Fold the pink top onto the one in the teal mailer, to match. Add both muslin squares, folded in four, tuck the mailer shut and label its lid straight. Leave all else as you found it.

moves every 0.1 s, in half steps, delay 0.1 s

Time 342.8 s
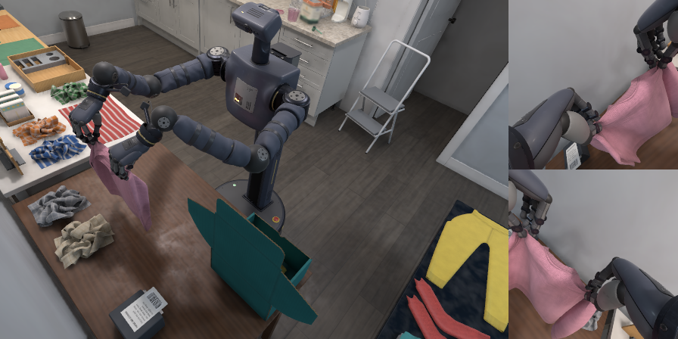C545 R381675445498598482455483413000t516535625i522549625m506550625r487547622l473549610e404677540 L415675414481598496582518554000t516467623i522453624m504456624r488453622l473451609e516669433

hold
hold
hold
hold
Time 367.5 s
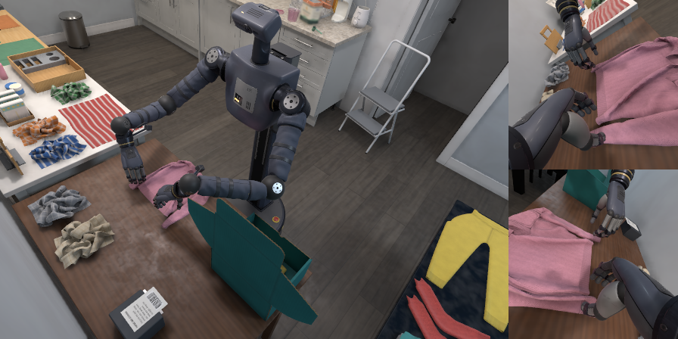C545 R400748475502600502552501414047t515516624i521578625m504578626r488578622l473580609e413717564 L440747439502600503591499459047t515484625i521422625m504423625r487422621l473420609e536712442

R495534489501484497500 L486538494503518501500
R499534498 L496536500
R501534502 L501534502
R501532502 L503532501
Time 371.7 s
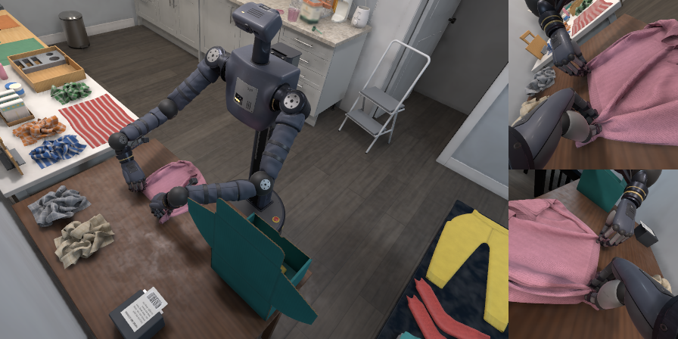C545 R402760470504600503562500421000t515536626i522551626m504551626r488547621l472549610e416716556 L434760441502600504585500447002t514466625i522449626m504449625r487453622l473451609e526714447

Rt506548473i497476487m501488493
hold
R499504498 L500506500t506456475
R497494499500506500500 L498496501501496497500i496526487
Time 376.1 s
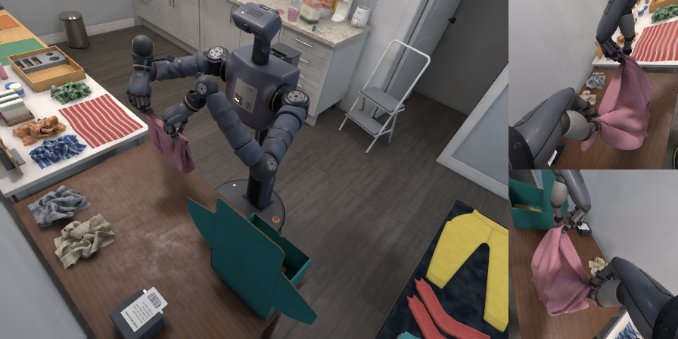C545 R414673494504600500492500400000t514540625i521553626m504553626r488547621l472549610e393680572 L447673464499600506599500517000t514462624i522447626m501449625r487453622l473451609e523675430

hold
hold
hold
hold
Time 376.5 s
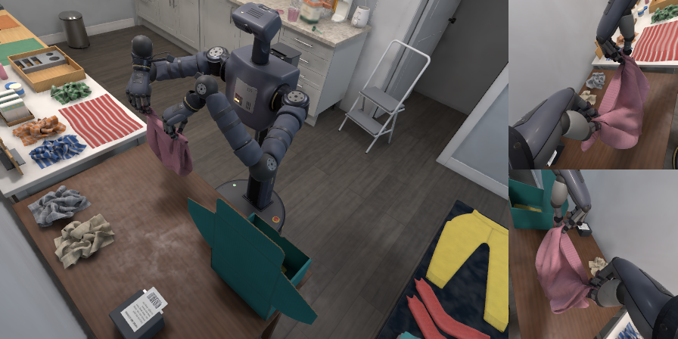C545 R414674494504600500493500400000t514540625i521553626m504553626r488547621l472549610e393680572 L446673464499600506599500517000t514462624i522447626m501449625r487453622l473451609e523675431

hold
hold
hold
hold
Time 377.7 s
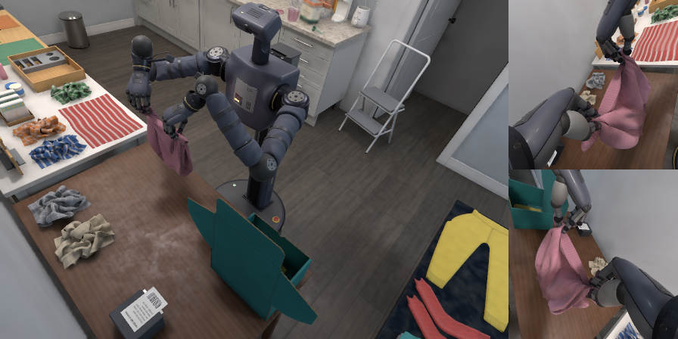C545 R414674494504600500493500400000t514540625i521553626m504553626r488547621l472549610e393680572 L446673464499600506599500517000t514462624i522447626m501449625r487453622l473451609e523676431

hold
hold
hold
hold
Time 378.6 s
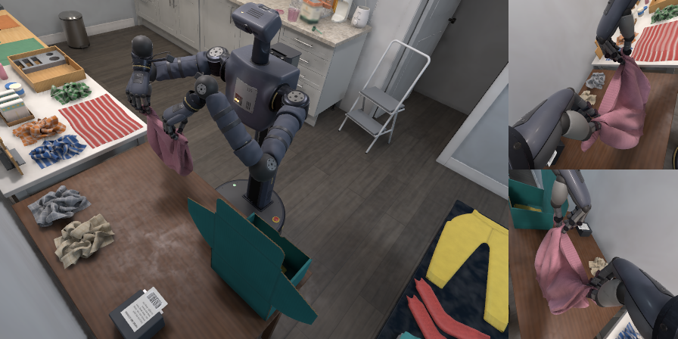C545 R414674494504600500493500400000t514540625i521553626m504553626r488547621l472549610e393680572 L446673464499600506599500517000t514462624i522447626m501449625r487453622l473451609e523676431

hold
hold
hold
hold
hold
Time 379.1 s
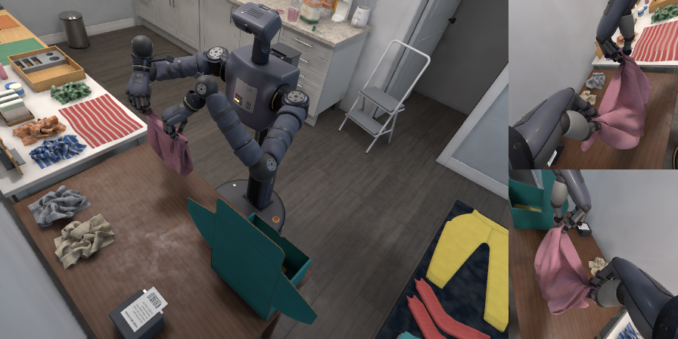C545 R414674494504600500493500400000t514540625i521553626m504553626r488547621l472549610e393680572 L446673464499600506599500517000t514462624i522447626m501449625r487453622l473451609e523676431

hold
R509520509 L509522509
R516542519499500498500 L516544519498500501500
R521550523 L521552523
R521550523 L521550523
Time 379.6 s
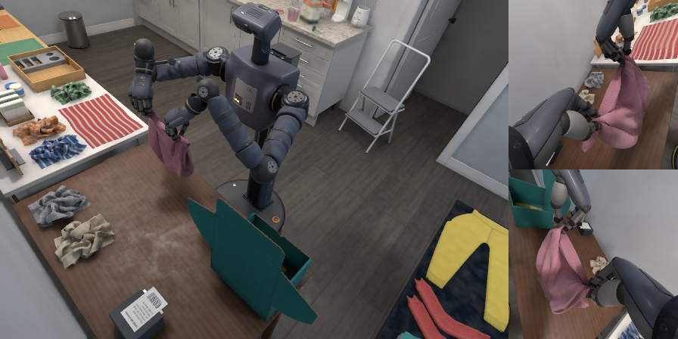C545 R416679496505600499493500400000t514540625i521553626m504553626r488547621l472549610e393685577 L449679466499600505599500517000t514462624i522447626m501449625r487453622l473451609e526681430

R520552521 L520552521
R516550519 L516550519
R504542503502496499500 L504542503500502500500
R489534488501494497500 L489534488500504500500
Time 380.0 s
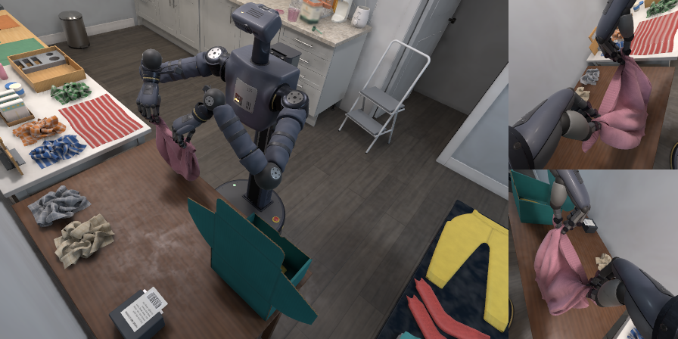C545 R419689500505600499493500400000t514540625i521553626m504553626r488547621l472549610e394690584 L452689470499600505599501517000t514462624i522447626m501449625r487453622l473451609e529686431

R480530479500494500500 L479532477500506500500
R479530477500494500500 L479532477500506500500
R482530478500494500500 L482530478500506500500
R482530478498494501500 L482530478500506500500
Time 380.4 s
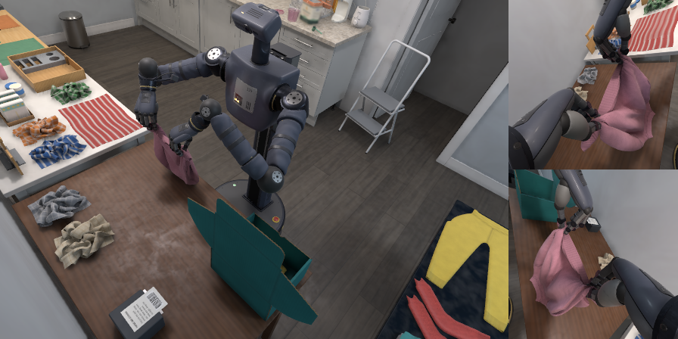C545 R416697496506600500498500400000t514540625i521553626m504553626r488547621l472549610e396694584 L448697466499600505599500512000t514462624i522447626m501449625r487453622l473451609e532691431

R479532477500494500500 L479532477500506500500
R476536474500494500500 L476536474500506500500
R475538472500492500500 L475536472500508500500
R475538472500492500500 L475538472500508500500
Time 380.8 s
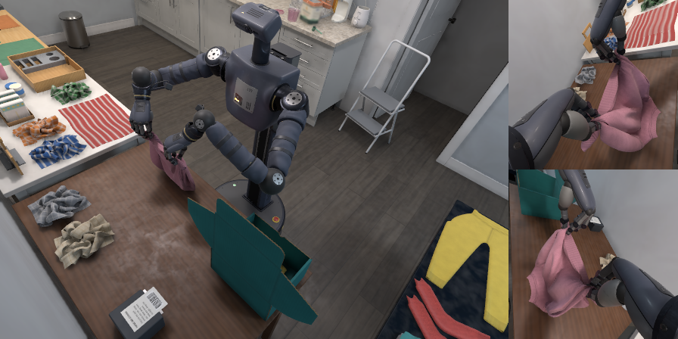C545 R412704491506600500502500400000t514540625i521553626m504553626r488547621l472549610e397696583 L444704462499600505600500508000t514462624i522447626m501449625r487453622l473451609e533694432

R476536474498494501500 L478538473500508500500
R476536474498494501500 L478536473500506500500
R478536473500492500500 L476536474500506500500
R478536473500492500500 L475536472499508503500
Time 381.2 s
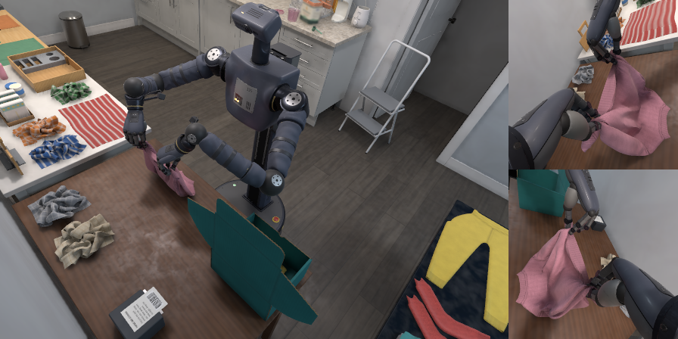C545 R406713485506600500508500400000t514540625i521553626m504553626r488547621l472549610e399700579 L438713455500600505600500502000t514462624i522447626m501449625r487453622l473451609e533697434

R475536472498492501500 L475538472499508503500
R475538472498494501500 L478536473500506500500
R476536474498494501500 L478536475500506500500
R478536475498494501500 L478536475499506503500
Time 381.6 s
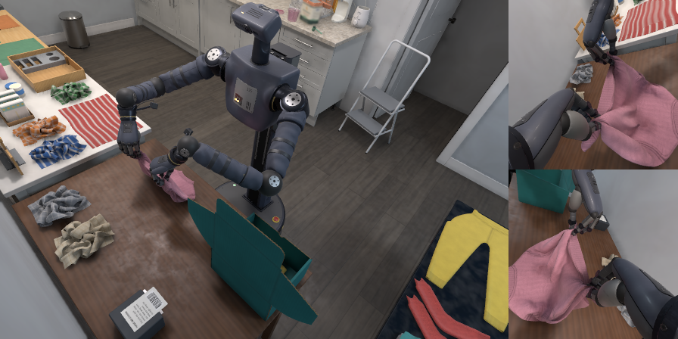C545 R401720479506600500513500401000t514540625i521553626m504553626r488547621l472549610e400701576 L433720450500600505600500497000t514462624i522447626m501449625r487453622l473451609e532699435

R478536475498494501500 L478536475500506504500
R478536475497494499500 L478536475500506504500
R477536476497496499500 L478536473499504503500
R477536476496496500500 L478536475499504503500
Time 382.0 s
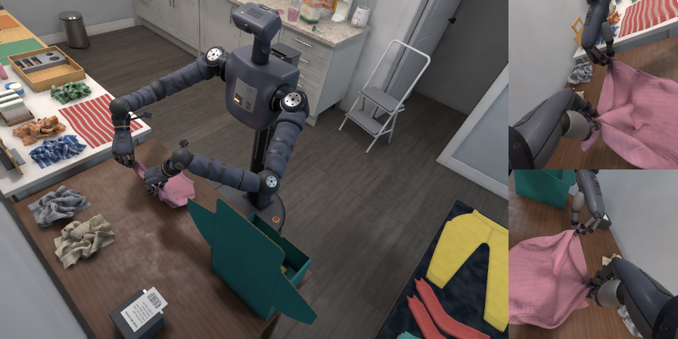C545 R396728474506600499518498402000t514540625i521553626m504553626r488547621l472549610e401703571 L428728444498600505600502492000t514462624i522447626m501449625r487453622l473451609e530701437

R477536476496494500500 L477536476500506504500
R478536475497494499500 L478536475502506504500
R478536475498496501500 L478536475501506502500
R478536475496496502500 L478536475499504503500
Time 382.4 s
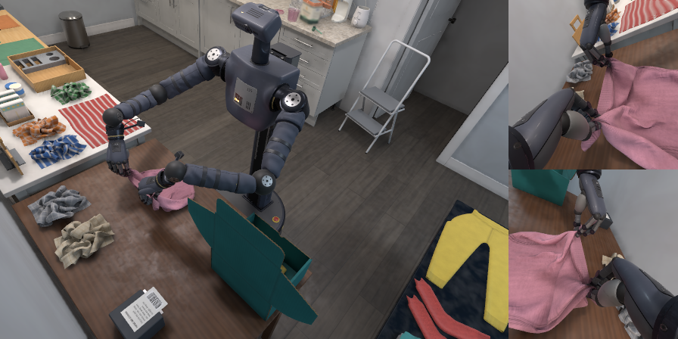C545 R390737468507600497522496403000t514540625i521553626m504553626r488547621l472549610e404705564 L423737438496600506599505487000t515462624i522447626m501449625r487453622l473451609e525703440

R477534476496494500500 L478534475500504504500
R478532478495494498500 L481534476501504506500
R479534477493496499500 L479534477499504507500
R479536477493496499500 L481536476499504507500
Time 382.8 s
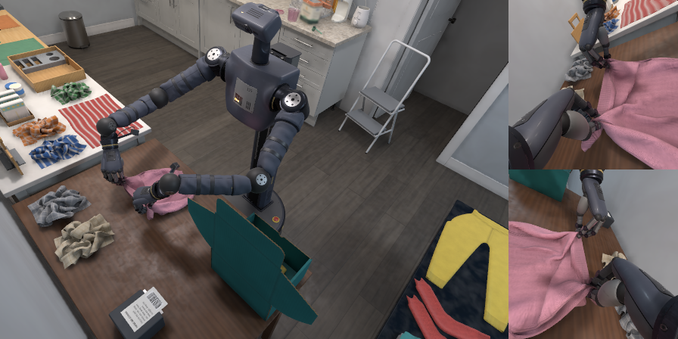C545 R385745462508600494526492404000t514541625i521553626m504553626r488547621l472549610e406705557 L418745433493600507598508484000t515462624i522447626m501449625r487453622l473451609e520704443

R478534478495496498500 L479534477501506506500
R478534478495496498500 L479534477500506504500
R479534477496496500500 L479534477500504504500
R481532480496496500500 L482534478501504506500
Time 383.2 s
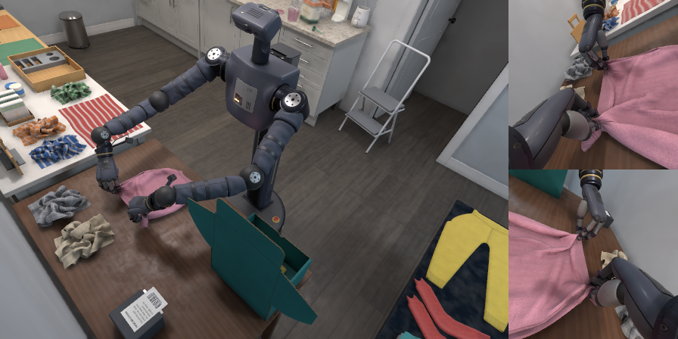C545 R381753457510599490529488405000t514541625i521553626m504553626r488547621l472549610e410703548 L413753428489599507597512480000t515462624i522447626m501449625r487453622l473451609e513703447

R489520488 L489520488
L496504496
hold
hold
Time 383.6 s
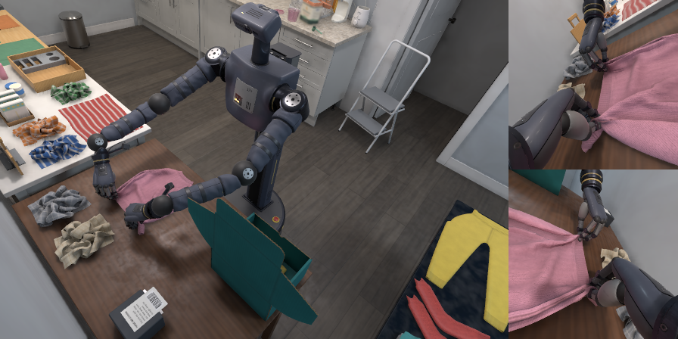C545 R379756455510599489530486406000t514541625i521553626m504553626r488547621l472549610e411701543 L411756425487599508597514479000t515462624i522447626m501449625r487453622l473451609e509702449

hold
hold
L504502498
L505502497t505466482i497520491m503507496r499495501l498495501
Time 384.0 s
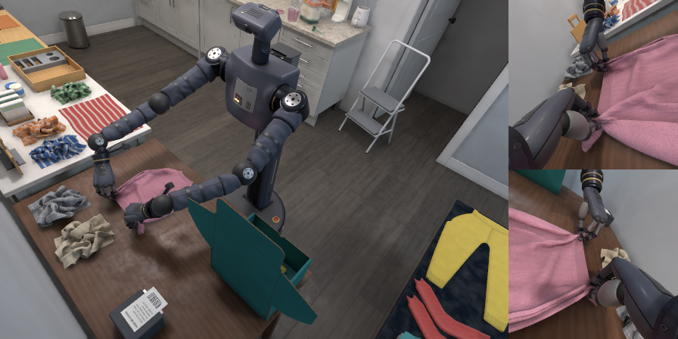C545 R379756455510599489530486406000t514541625i521553626m504553626r488547621l472549610e411701543 L411756425487599508597514479000t515462624i522447626m501449625r487453622l473451609e510703449

L505500497t502491495i499499498m502492499r499482502l496484502
L504500496t500518500i499478499m502473501r499473501l498473501
L504500496t500526500i499474498m501473500r500473500l501473499
L504500496t500530501i499474498m501479499r502486498
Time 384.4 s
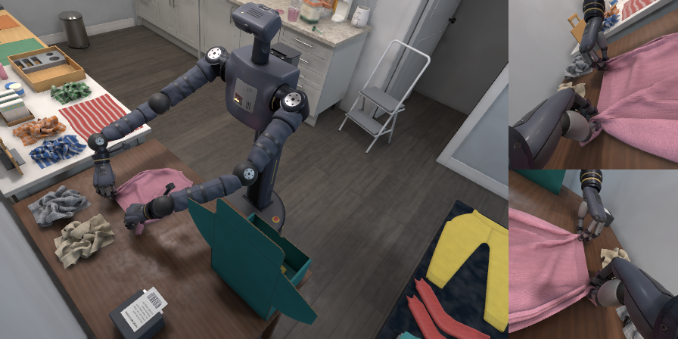C545 R379756455510599489530486406000t514541625i521553626m504553626r488547621l472549610e411701543 L412757424487599508597514479019t515468623i522435626m503433626r486432623l470431611e510703448

L504500496t500514500i499489499m501492499r501492498l502491498
L504502496t500503500i500498500
L505502497i500502501r500497500
L505500497
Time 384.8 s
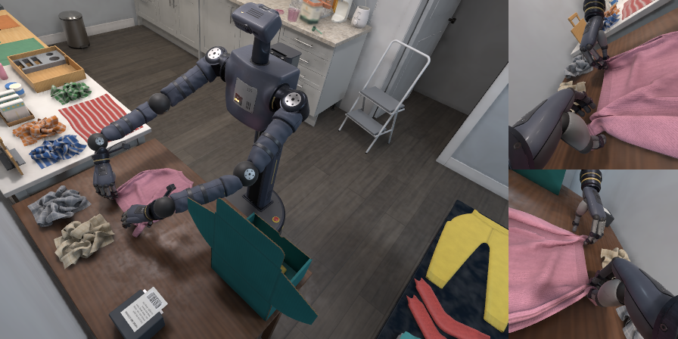C545 R379756455510599489530487406000t514541625i521553626m504553626r488547621l472549610e411701543 L413757423487599508597514479054t515488624i521419625m504419625r487420621l472417609e511703448

L503500496
L504496498499498498500
L504478500
L505460502500496496500
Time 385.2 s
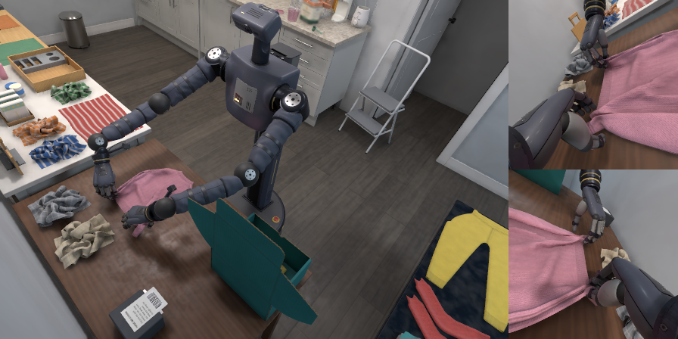C545 R379756455510599489530486406000t514541625i521553626m504553626r488547621l472549610e411701543 L414756423488599508597513480053t515487624i521420625m504419625r487419622l472417609e513703447

L506450504500496496500
L508450507498494496500e523484475
L517452529496488493500e540494473
L530456554495484491500
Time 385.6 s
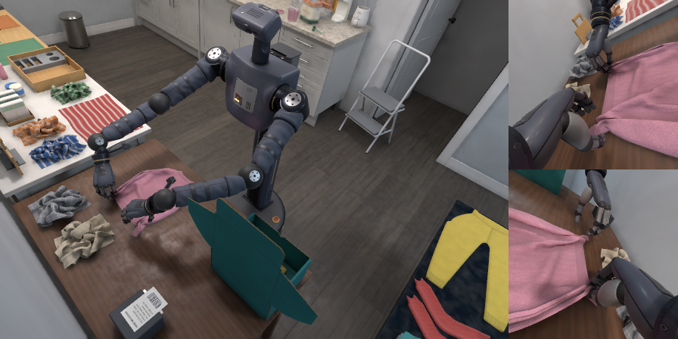C545 R379756455510599489530487406000t514541625i521553626m504553626r488547621l472549610e411700543 L416746424491599506598510484053t515487624i521420625m504419625r487419622l472417609e519701442

L536460567495480491500
L536458567495480491500
L532456569497480490500
L535460570498480492500
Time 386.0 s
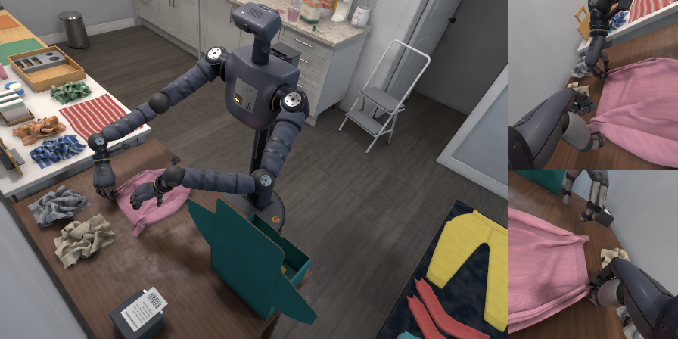C545 R379756455510599489530486406000t514541625i521553626m504553626r488547621l472549610e411700543 L423737438497600501600503498053t515487624i521420625m504419625r487419622l472417609e528702438

L540468574499482494500
L548478577501484497500
L549484579500484500500
L550486578500484500500
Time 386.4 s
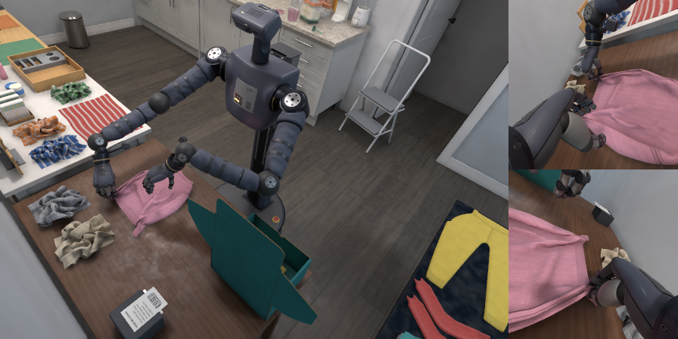C545 R379756455510599489530486406000t514541625i521553626m504553626r488547621l472549610e411700543 L431731452500600500600500510052t515487624i521420625m504419625r487419622l472417609e531704438

L549484580502486499500
L546486573502486499500
L528490546e497502504
hold
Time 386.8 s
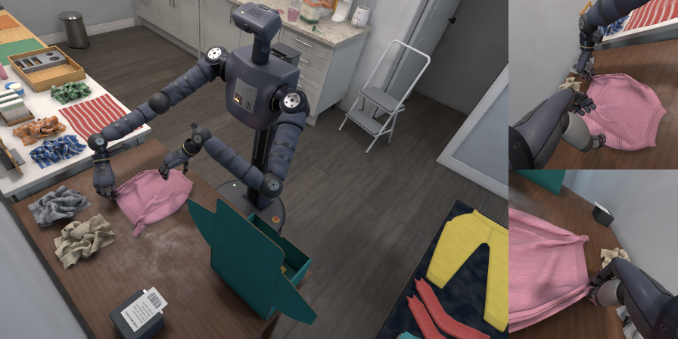C545 R379756455510599489530486406000t514541625i521553626m504553626r488547621l472549610e411700543 L442728468499600500598501521052t515487624i521420625m504419625r488419622l472417609e534708439

hold
hold
hold
hold
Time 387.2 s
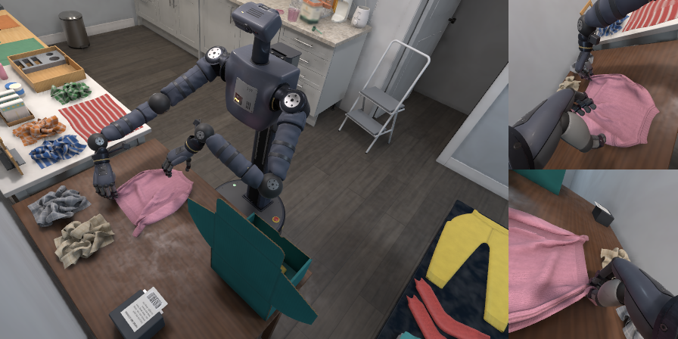C545 R379756455510599489530487406000t514541625i521553626m504553626r488547621l472549610e411700543 L443727470500600500598500522052t515487624i521420625m504419625r488419622l472417609e534707439

L480506514500514500500t500499500r500503500l500503500
L460512527500528500500t500490500i500505500m500502500
L453514531499534498500t500497500i500503500m500503500
L452512529500534500500t501488499i500507500m500504500
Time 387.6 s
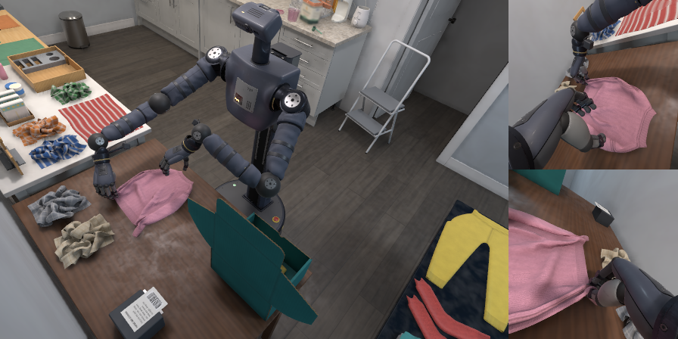C545 R379756455510599489530487406000t514541625i521553626m504553626r488547621l472549610e411700543 L438729474500600500600500509046t515482624i521422626m504420625r488421622l472420609e529707441

L453512531500534500500t500503500i500499500m500501500
L454514530500534500500
L453514531500534500500i500497500
L453514531501534502500
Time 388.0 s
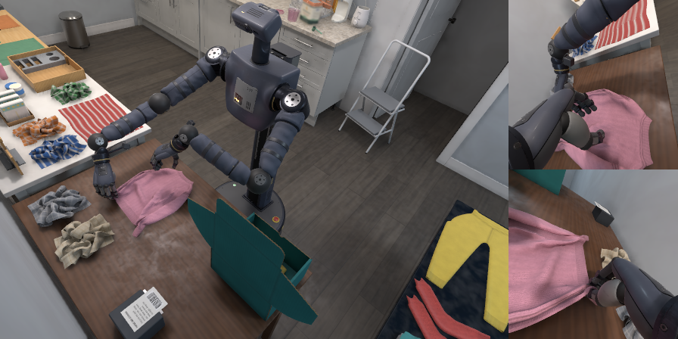C545 R379756455509599489530487406000t514541625i521553626m504553626r488547621l472549610e411700543 L428732480501600499599499483045t515483624i521423626m504422625r488422622l472420609e519705444

L453512531501534502500
L454514530500534500500
L454522528502532499500
L454532525502528499500
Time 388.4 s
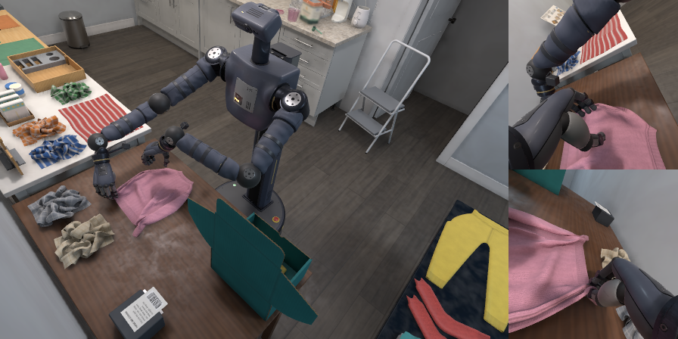C545 R379756455509599489530487406000t514541625i521553626m504553626r488547621l472549610e411700543 L417735487501600500591499458047t515484624i521422626m504422625r488422622l472420609e509703450

L454538525502528499500
L454538525504528500500
L455538527504528500500e451480536
L459538525502524499500e449468532
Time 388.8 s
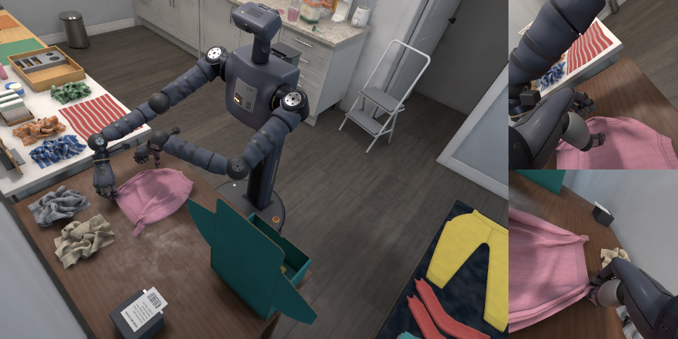C545 R379756455510599489530487406000t514541625i521553626m504553626r488547621l472549610e411700543 L407743493503600502580499440047t515484624i521422626m504422625r488422622l472420609e499701458

L473536514500514500500e468476521
L490536503e488488506
L501536497e499496498
L504536498e502500499
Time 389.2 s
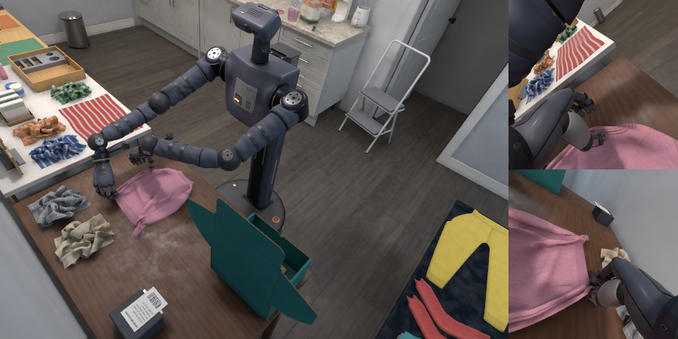C545 R378756455510599489530486406000t514541625i521553626m504553626r488547621l472549610e411700543 L402752495503600502574499433047t515484624i521422626m504422625r488422622l472420609e494698461

L502538499e496498502
L500536500e496498504
L498520501e497498504
hold
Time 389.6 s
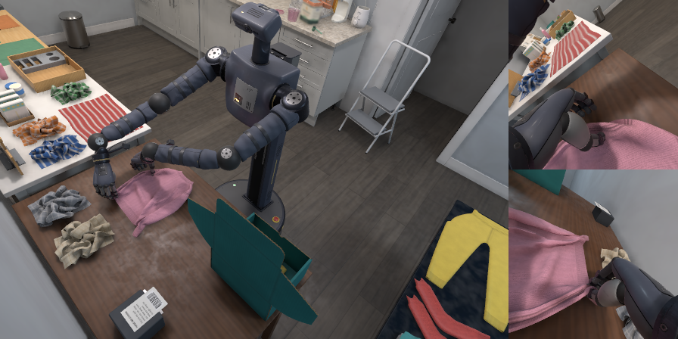C545 R378756455510599489530486406000t514541625i521553626m504553626r488547621l472549610e411700543 L403759495503600502574499433047t515484624i521422626m504422625r488422622l472420609e494697462

L502500499
hold
hold
hold
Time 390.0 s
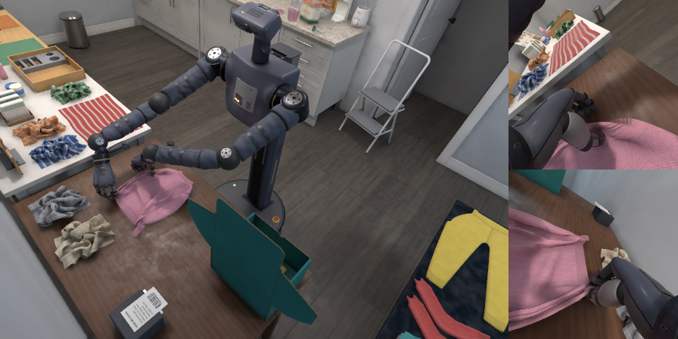C545 R379756455510599489530486406000t514541625i521553626m504553626r488547621l472549610e411700543 L403759495503600502574499433047t515484624i521422626m504422625r488422622l472420609e494697462

Lt500495500i500505500m500505500r500505500l500506500
L504500498
Lt500495500i500505500r500505500l500506500
L504502498t500496500i500505500m500504500r500505500l500506500
L504502498t500496500i500505500m500504500r500505500l500506500
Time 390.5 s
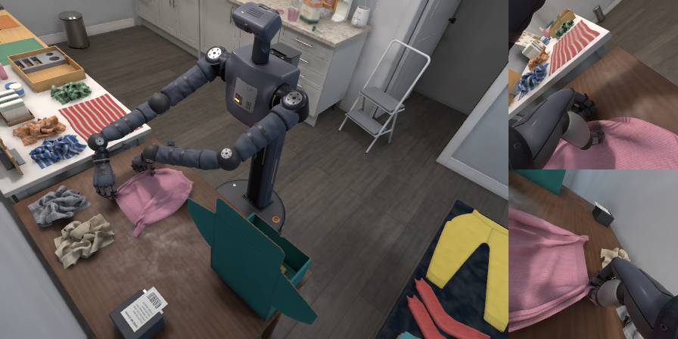C545 R379756455510599489530486406000t514541625i521553626m504553626r488547621l472549610e411700543 L403759495503600502574499433038t515480624i521428626m504427625r488427622l472427609e494697461

Lt500496500i500506500m500504500r500505500l501505500
L501500497t500496500i500506500m499504500r500505500l501505500
L503500496t500496500i500506500m499504500r500505500l500505500
Lt500495500i500506500m500504500r500505500l500504500
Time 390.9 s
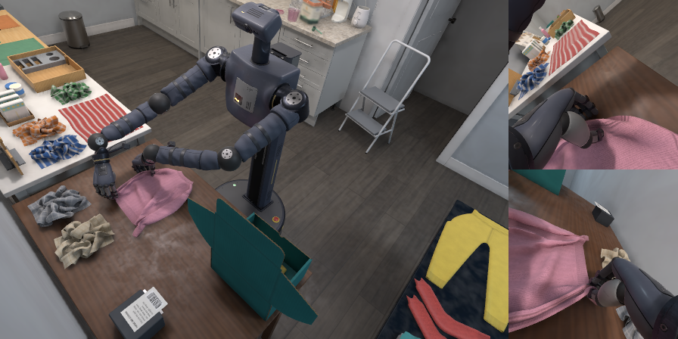C545 R379756455510599489530486406000t514541625i521553626m504553626r488547621l472549610e411700543 L404759494503600502574499433026t515476624i521436626m504433625r488434622l473435609e495697460

L504502498t500495500i500506500m500504500r500505500l500504500
L504502498t500495500i500506500m500504500r500505500l500504500
L504502498501502502500t500495500i500506500m500504500r500505500l500504500
L504502498t500495500i500506500m500505500r500506500l500504500
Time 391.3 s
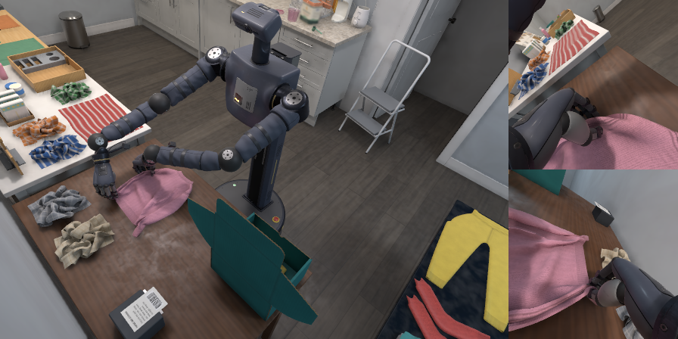C545 R379756455510599489530486406000t514541625i521553626m504553626r488547621l472549610e411700543 L404759494503600502574500433016t515471625i521443626m504438625r488441622l472440609e495698460

L503502496t500494500i500506500m500505500r500506500l500505500
Lt500494500i500507499m500505500r500506500l500505500
L502502499t500494500i500507498m500505500r500506500l500505500
L504502498t500493499m500505500r500506500l500505500
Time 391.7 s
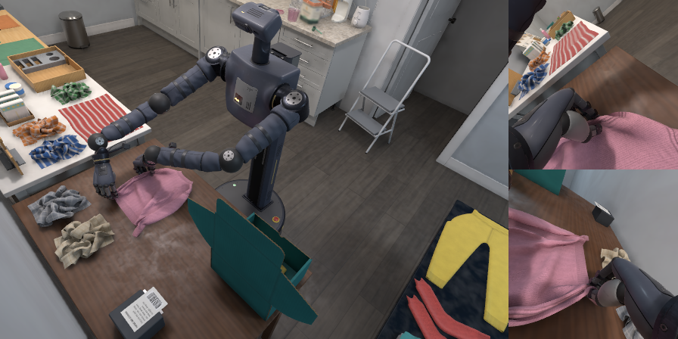C545 R379756455510599489530486406000t514541625i521553626m504553626r488547621l472549610e411700543 L405759493502600503574500432005t515467625i521450626m504444625r487448622l472445609e496698459

Lt500492499m500505500r500505500l500505500
Lt500497499m500505500l500504500
L502504499i500501500m500505500
Lm500506500
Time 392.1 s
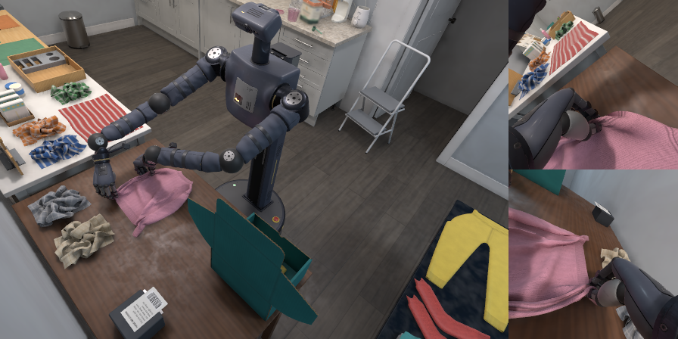C545 R379756455510599489530486406000t514541625i521553626m504553626r488547621l472549610e411700543 L405759493502600503574500432002t515466625i521449626m504448626r487453622l472451609e496698459

Lt501487496i499505498m501502498
Lt503471489i498515494m501506496
Lt506457478i497522489m501510493
L500502500t507456475i498525487m501512493
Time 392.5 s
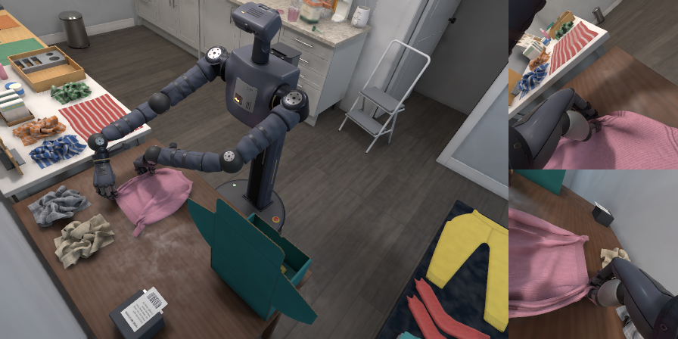C545 R379756455510599489530486406000t514541625i521553626m504553626r488547621l472549610e411700543 L405759493502600503574500432000t514464625i521449626m504449625r487453622l472451609e497698458

R499498498 L502492499501500502500
R498494496503502501500 L503480496504498503500t506457475
R500490496506504504500 L504470494504498504500
R503490496506504504500 L506466495505500506500
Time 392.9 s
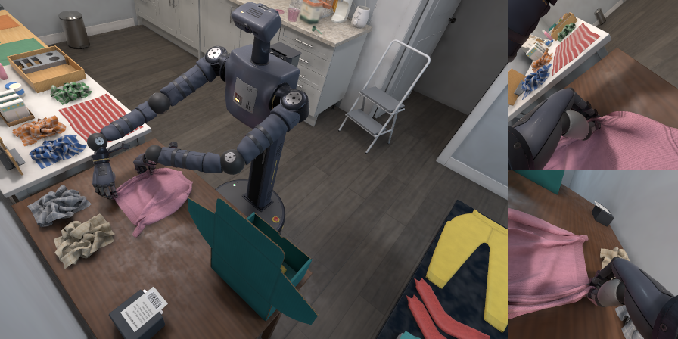C545 R378755454508599491529489405000t514541625i521553626m504553626r488547621l472549610e411700543 L406756492500600505574503433000t515461624i521448626m503450625r487453622l472451609e498697456

R506488495506504504500 L512468489508500507500
R510484488508506503500 L521470483511500512500
R512482485511506504500 L526474476513500516500
R517484485513504503500 L528474475514500515500
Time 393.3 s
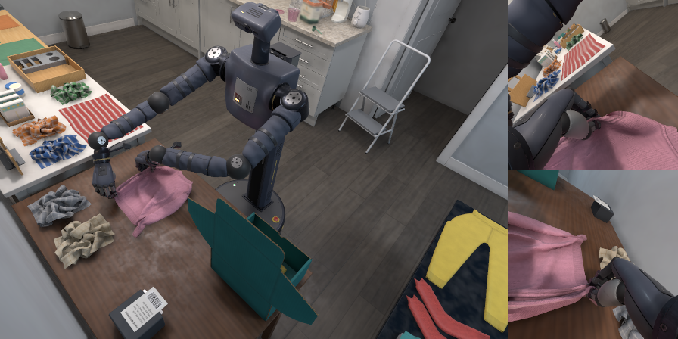C545 R380753453506600496526494403000t514541625i521553626m504553626r488547621l472549610e411699543 L409750490493599510574512433000t515461624i521448626m503450625r487453622l472451609e503698451

R517490485513504503500 L529486477516500514500
R515500486511506504500 L529502477515500517500e553528480
R517504485511506504500 L528512475515500517500
R517506485513506503500 L529514472515500517500
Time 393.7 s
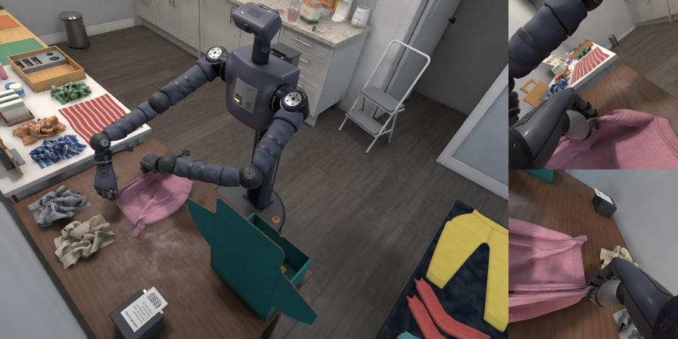C545 R383751450504600504522503402000t514541625i521553626m504553626r488547621l472549610e412697539 L414748485481596521571529436000t515461624i521447626m503450625r487453622l472451609e515703445

R514508484510508502500 L527518478514500515500
R513512487507508501500 L522524482513500513500
R511516490507506501500 L519526484513500513500
R511516490505506502500 L519528484513500513500
